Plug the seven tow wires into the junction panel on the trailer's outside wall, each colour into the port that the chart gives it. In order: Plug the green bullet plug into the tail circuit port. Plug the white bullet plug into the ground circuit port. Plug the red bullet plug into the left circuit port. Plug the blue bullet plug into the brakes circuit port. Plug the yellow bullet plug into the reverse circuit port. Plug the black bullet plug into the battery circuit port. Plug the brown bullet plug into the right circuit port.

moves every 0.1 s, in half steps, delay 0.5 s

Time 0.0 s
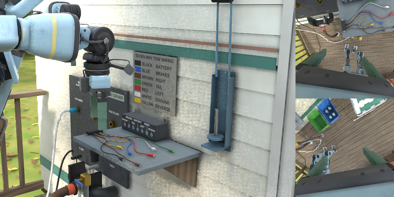C513 R463573502500600500529500404110e398513461 L414557673500600499529499404110e362516730

hold
B501498500
B503494501
B506488503
B509482504
B512477505
B514473506
B516469506
B518467507
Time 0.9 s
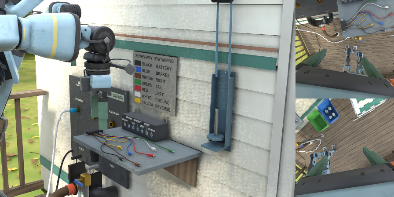C513 R465573501501600500530500405110e400513459 L415557672501600499529499404110e363516728

B519465507
B519465508
B518465508
B517466507
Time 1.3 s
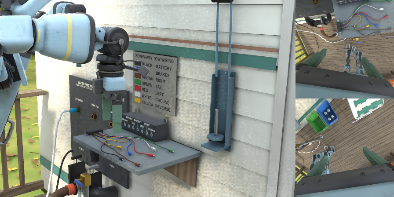C513 R476573494501600500531500405110e411513451 L423557664500600499531499405110e370516719

B516469506
B515472506
B512477505
B510481504
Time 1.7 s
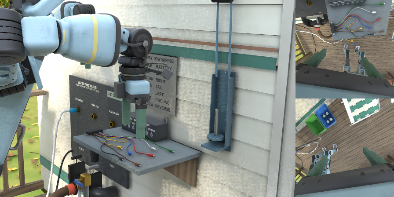C513 R491573484500600500534500406110e427513440 L434557653500600499533499406110e379516708

B507487503
B504493502
hold
hold
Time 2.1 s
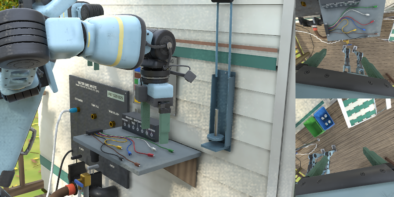C513 R503573477500600501535500406110e439513432 L443557645500600499535499406110e387516698

hold
hold
hold
hold
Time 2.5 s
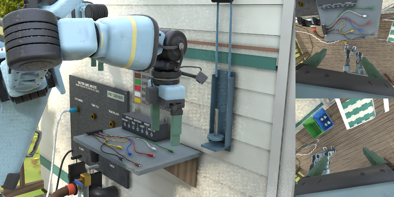C513 R506573475500600501536500407110e443513429 L445557642500600499535499406110e389516696

hold
L521514498500504500460
L545530494501510498460
L569548489502524495460
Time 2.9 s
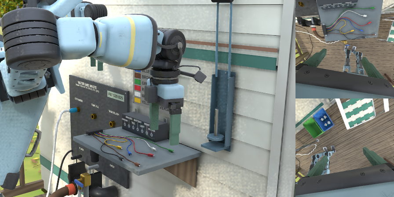C513 R506573475500600500536500407110e443513429 L445557643500600499535499406110e389516696

L585556486502538490460
L594562486501546489460e564520481
L596564487501548489470
L599566486501548487500
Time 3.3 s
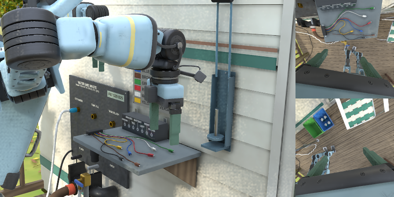C513 R506573475501600500536500407110e443513429 L449560642501600499532499405087e393517695

L600566484500548487500
L598564483497546488500
L598564483496546489500e558538469
L598564483496548489500e554540468
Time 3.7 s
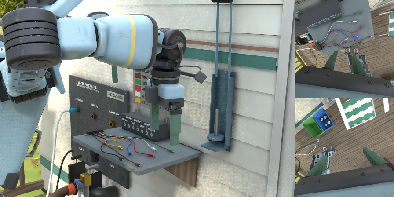C513 R506573475500600500536500407110e443513429 L469573639507600499501499400030e407521691

L598566483495548487500e553546465
L593570483494548489500e551552461
L589574483493548490500e549554456
L577582485492546490500
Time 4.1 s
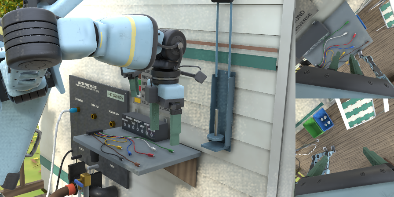C513 R506573475500600500536500407110e443513429 L490588636514599494467499406029e420530686

L566590486493544490500
L544580491494530493500
L522564495497514497500
L509540500
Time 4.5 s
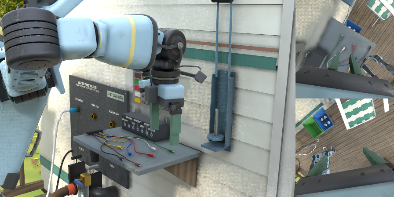C513 R506573475500600500536500407110e443513429 L507601633517597486439499421029e429538680

L502522501
L499510502
L500504500
hold
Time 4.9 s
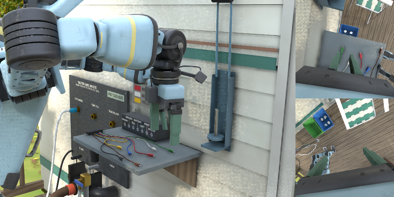C513 R506573475500600500536500407110e443513429 L519618630517596477420500439029e437551670

hold
L500500500
hold
L500502500
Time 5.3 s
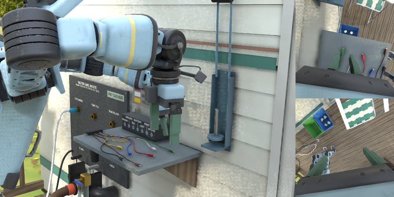C513 R506573475500600500536500407110e443513429 L520623630518596476420500440029e438555668

L502512501
L502524501500498500500
L504536500
L504544500500496500500e506518487
L504548500e506520487
L504544502e504522486
L503532499e501518489
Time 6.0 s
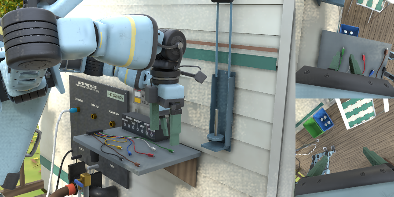C513 R506573475500600500536500407110e443513429 L520625630518596477420500440029e438557668

L503516499e501508494
hold
L500502500
hold
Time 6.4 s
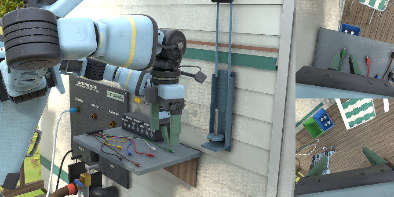C513 R506573475500600500536500407110e443513429 L521633631518596477421500438029e439560666

hold
L500502500
L500506500500498500500
L500510500
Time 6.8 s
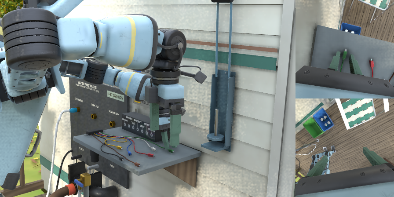C513 R506573475500600500536500407110e443513429 L521638630518596477421500438029e440563664

L500510500
L500510500
L500510500
L500512500
L500512500
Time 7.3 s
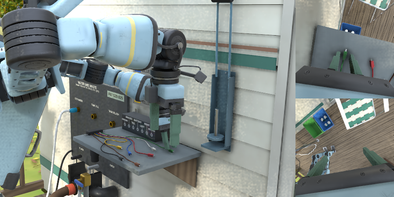C513 R506573475500600500536500407110e443513429 L521638630519596477422500437029e440563664

L500500500
hold
hold
hold
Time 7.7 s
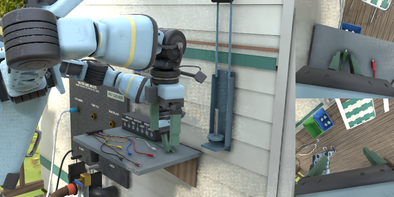C513 R506573475500600500536500407110e443513429 L521641630519596477422500437029e440565663

hold
hold
L500496500
L500492500498500499471
